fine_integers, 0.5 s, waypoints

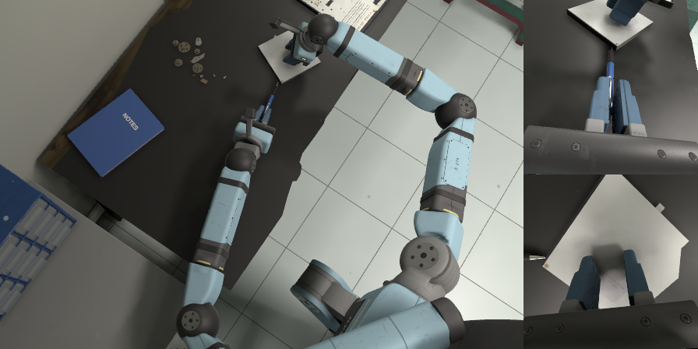R 625 -623 778, 34 15 -93, 41 -91 0, 30. L 590 -428 787, 20 -92 -33, -98 -21 0, 9. Camera 313 103 2326, 12 -24 -96, -83 -55 4
62472,-62255,77758,-29447,-6297,-5691,2981,58978,-42850,78695,16274,-13159,11585,867

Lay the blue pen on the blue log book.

62475,-62259,77758,-29434,-6282,-5657,2984,61710,-38218,81873,16329,-13045,11654,0
